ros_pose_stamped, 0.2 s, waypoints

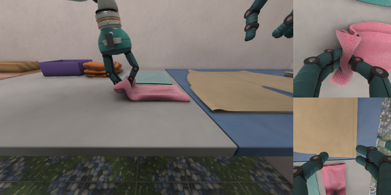R 439 -259 171, 0 0 -100, -100 0 0, 52, tips 0 -35 146, 12 34 147, -12 34 147. L 496 72 38, 0 -15 -99, 1 -99 15, 3, tips 0 15 146, 12 -5 147, -12 -5 147. Base. Head 0 26. Camera 186 0 133, 90 0 -43, 0 -100 0
right_pose: {position: {x: 0.4393, y: -0.2589, z: 0.1709}, orientation: {x: -0.706, y: 0.708, z: 0.002, w: 0.001}}
right_gripper: {position: 0.0520}
right_thumb: {thumb_x: 0.0000, thumb_y: -0.0351, thumb_z: 0.1455}
right_index: {index_x: 0.0115, index_y: 0.0339, index_z: 0.1466}
right_middle: {middle_x: -0.0115, middle_y: 0.0340, middle_z: 0.1466}
left_pose: {position: {x: 0.4958, y: 0.0721, z: 0.0378}, orientation: {x: 0.997, y: 0.006, z: -0.002, w: 0.076}}
left_gripper: {position: 0.0033}
left_thumb: {thumb_x: 0.0000, thumb_y: 0.0150, thumb_z: 0.1458}
left_index: {index_x: 0.0115, index_y: -0.0053, index_z: 0.1471}
left_middle: {middle_x: -0.0115, middle_y: -0.0054, middle_z: 0.1465}
base: {forward: 0.0000, left: 0.0000, turn_left: 0.000}
head: {pan: 0.002, tilt: 0.450}

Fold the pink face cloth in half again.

right_pose: {position: {x: 0.4394, y: -0.2589, z: 0.1706}, orientation: {x: -0.706, y: 0.708, z: 0.002, w: 0.001}}
right_thumb: {thumb_x: 0.0000, thumb_y: -0.0356, thumb_z: 0.1453}
right_index: {index_x: 0.0115, index_y: 0.0344, index_z: 0.1464}
right_middle: {middle_x: -0.0115, middle_y: 0.0344, middle_z: 0.1463}
left_pose: {position: {x: 0.4957, y: 0.0611, z: 0.0579}, orientation: {x: 0.999, y: 0.007, z: -0.001, w: 0.046}}
left_gripper: {position: 0.0001}
left_thumb: {thumb_x: 0.0000, thumb_y: -0.0157, thumb_z: 0.1284}
left_index: {index_x: 0.0115, index_y: 0.0187, index_z: 0.1337}
left_middle: {middle_x: -0.0115, middle_y: 0.0173, middle_z: 0.1340}
